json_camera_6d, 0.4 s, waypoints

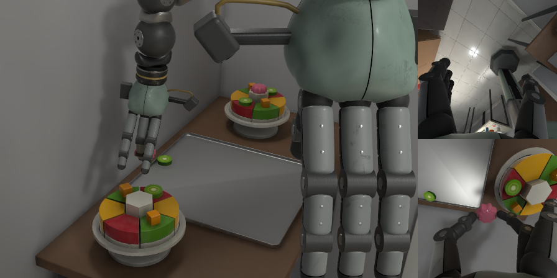R -129 16 1182, -13 88 45, -14 44 -89, 37, tips 0 -29 145, 23 99 133, 0 25 147, -23 96 135. L 82 38 414, -4 88 47, -6 -48 88, 126, tips 0 76 145, 23 -74 147, 0 -74 147, -23 -74 147. Base. Camera 741, 4 -88 -47
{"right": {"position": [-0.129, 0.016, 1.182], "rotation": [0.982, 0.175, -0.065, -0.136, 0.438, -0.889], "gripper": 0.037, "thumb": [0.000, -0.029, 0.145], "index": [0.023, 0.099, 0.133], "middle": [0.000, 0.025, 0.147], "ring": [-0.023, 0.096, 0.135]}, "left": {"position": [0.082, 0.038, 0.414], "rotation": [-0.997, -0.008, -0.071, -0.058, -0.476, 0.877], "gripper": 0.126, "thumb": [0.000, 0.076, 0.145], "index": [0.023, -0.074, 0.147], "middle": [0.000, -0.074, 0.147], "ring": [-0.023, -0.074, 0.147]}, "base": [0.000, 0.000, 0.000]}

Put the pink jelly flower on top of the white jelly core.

{"right": {"position": [-0.130, 0.073, 1.100], "rotation": [0.992, 0.128, 0.013, -0.046, 0.445, -0.895], "gripper": 0.022, "thumb": [0.000, -0.026, 0.144], "index": [0.023, 0.099, 0.133], "middle": [0.000, 0.022, 0.146], "ring": [-0.023, 0.095, 0.135]}, "left": {"position": [0.082, 0.038, 0.414], "rotation": [-0.997, -0.008, -0.071, -0.059, -0.476, 0.877], "gripper": 0.126, "thumb": [0.000, 0.076, 0.145], "index": [0.023, -0.074, 0.147], "middle": [0.000, -0.074, 0.147], "ring": [-0.023, -0.074, 0.147]}, "base": [0.000, 0.000, 0.000]}
